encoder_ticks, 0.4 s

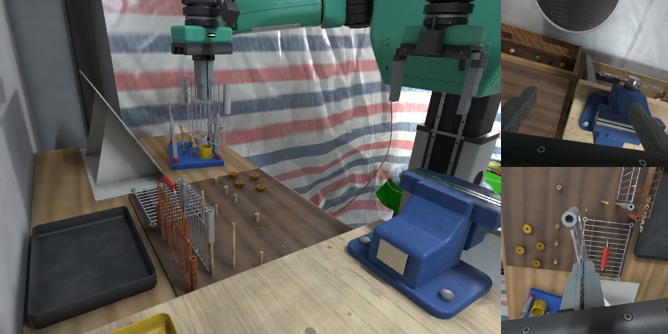R joints 81 40 -75 99 -96 99 -44, 604 -195 274, 1 0 -100, 98 20 1, 2. L joints 86 34 -81 142 -87 97 -72, 323 101 282, 0 0 -100, 0 100 0, 110. Torso joints 749. Base. Camera 911 373 387, -55 -74 -39, -81 59 2
2966,2505,1194,3177,954,3178,1549,2,3024,2434,1126,3663,1057,3150,1228,110,749,0,0,2048

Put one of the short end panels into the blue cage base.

2957,2657,1216,3259,983,3183,1341,0,3024,2433,1126,3662,1057,3151,1228,110,749,0,0,2048
